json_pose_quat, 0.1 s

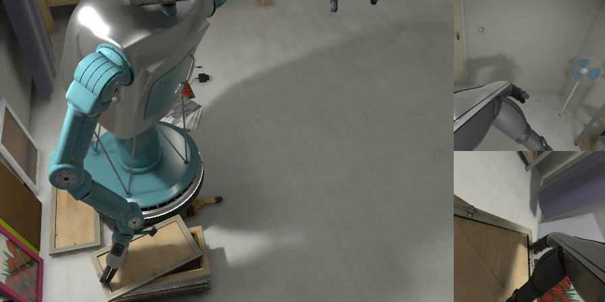R 184 -382 208, -38 0 -92, 24 -97 -10, 96, tips 15 -13 123, 21 106 124, 4 106 126. L 631 214 1023, 67 -47 -57, -57 -82 1, 96, tips 15 12 123, 21 -106 124, 4 -106 125. Camera 930 -841 1645, -36 56 -74, 85 53 -1
{"right": {"position": [0.184, -0.382, 0.208], "rotation": [0.028, -0.972, -0.129, 0.193], "gripper": 0.096, "thumb": [0.015, -0.013, 0.123], "index": [0.021, 0.106, 0.124], "middle": [0.004, 0.106, 0.126]}, "left": {"position": [0.631, 0.214, 1.023], "rotation": [0.142, 0.847, -0.263, 0.439], "gripper": 0.096, "thumb": [0.015, 0.012, 0.123], "index": [0.021, -0.106, 0.124], "middle": [0.004, -0.106, 0.125]}}

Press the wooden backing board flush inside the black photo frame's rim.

{"right": {"position": [0.178, -0.377, 0.220], "rotation": [0.034, -0.974, -0.110, 0.194], "middle": [0.004, 0.105, 0.126]}}
